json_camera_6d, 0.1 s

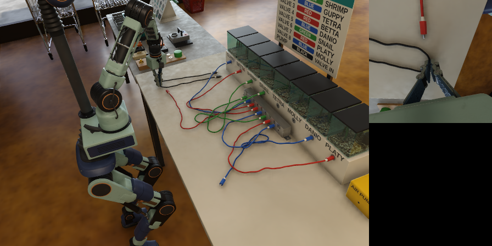R -147 -232 1742, 4 71 70, -77 47 -44, 3. Base. Camera 929, -10 -77 -63
{"arm": {"position": [-0.147, -0.232, 1.742], "rotation": [0.641, 0.521, -0.564, -0.767, 0.468, -0.439], "gripper": 0.003}, "base": [0.000, 0.000, 0.000]}

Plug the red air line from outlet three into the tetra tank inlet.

{"arm": {"position": [-0.149, -0.234, 1.741], "rotation": [0.641, 0.520, -0.564, -0.766, 0.468, -0.440], "gripper": 0.000}, "base": [0.000, 0.000, 0.000]}
